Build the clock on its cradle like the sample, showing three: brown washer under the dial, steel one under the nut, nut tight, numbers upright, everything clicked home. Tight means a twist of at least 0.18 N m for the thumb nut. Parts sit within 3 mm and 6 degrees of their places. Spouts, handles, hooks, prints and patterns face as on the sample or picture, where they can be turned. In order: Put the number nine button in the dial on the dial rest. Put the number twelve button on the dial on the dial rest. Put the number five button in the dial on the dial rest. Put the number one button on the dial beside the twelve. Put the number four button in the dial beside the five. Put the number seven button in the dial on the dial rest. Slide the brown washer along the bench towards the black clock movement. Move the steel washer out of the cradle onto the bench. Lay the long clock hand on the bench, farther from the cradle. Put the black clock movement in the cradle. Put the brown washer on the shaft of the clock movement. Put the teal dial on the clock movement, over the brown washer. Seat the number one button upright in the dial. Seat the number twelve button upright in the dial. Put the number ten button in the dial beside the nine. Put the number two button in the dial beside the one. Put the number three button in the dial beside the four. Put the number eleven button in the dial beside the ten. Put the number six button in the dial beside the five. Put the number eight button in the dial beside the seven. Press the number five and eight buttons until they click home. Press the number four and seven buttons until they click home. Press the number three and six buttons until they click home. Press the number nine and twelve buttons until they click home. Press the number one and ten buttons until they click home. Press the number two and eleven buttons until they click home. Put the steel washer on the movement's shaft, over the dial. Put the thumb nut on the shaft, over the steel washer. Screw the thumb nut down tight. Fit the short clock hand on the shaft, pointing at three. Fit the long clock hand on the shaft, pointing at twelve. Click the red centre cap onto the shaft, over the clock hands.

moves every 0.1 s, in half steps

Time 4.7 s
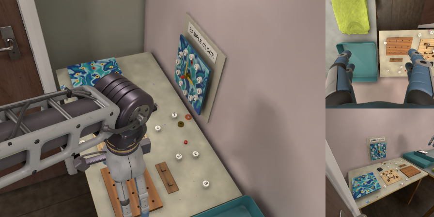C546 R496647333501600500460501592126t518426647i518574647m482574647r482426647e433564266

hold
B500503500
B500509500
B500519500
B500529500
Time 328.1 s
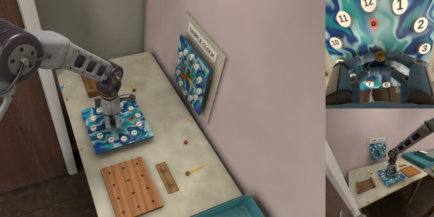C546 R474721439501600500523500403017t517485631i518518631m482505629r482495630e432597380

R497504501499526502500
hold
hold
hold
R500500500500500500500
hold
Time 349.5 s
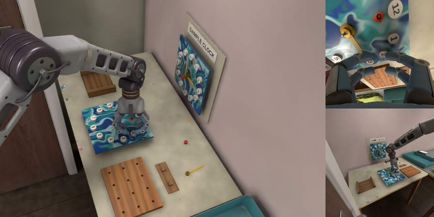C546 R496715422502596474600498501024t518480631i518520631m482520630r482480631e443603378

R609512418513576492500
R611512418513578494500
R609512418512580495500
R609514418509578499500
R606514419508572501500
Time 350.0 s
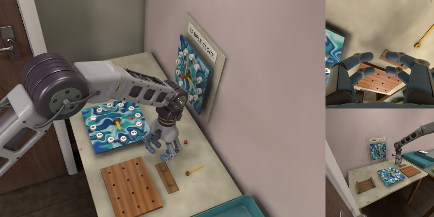C546 R520718404493599485582497443024t518480631i518520631m482520630r482480631e460608364

R599514427506562500500
R583514439504550501500
R553520460502530501500
R528522478500512500500
R511514493
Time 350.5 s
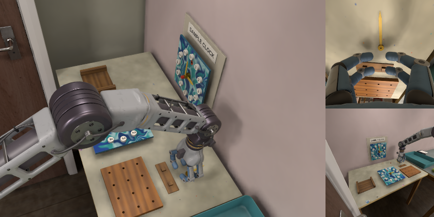C546 R539723388487599493550500414024t518480631i518520631m482520630r482480631e472618356

hold
hold
hold
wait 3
R500504500
R500508500
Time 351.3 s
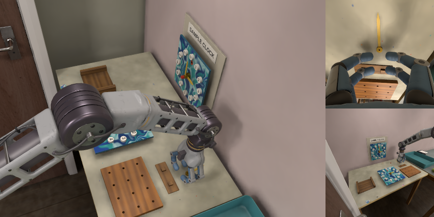C546 R540724388488599493551500414024t518480631i518520631m482520630r482480631e472618356

R500512500
R500512500
R501512503
R501510503
R500508500
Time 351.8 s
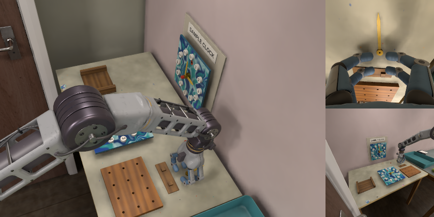C546 R540726388488599493551500414024t518480631i518520631m482520630r482480631e473620356

R500508500
R500510500
R500510500
R500508500
R500506500
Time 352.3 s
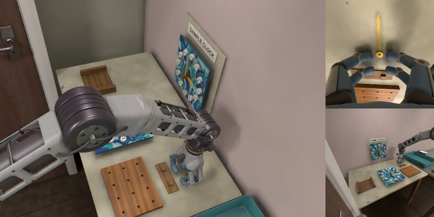C546 R540729388488599493551500414024t518480631i518520631m482520630r482480631e473621356

R500506500
R500506500
R500506500
R500506500
R500500500
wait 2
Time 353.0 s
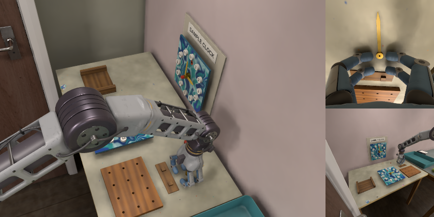C546 R540730388488599493551500414024t518480631i518520630m482520630r482480631e473622357

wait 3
Rt500504500i500498500m500498500r500502500
Rt500506500i500495500m500495500r500505500
hold
Rt500504500i500495500m500495500r500505500
Ri500495500m500495500r500505500
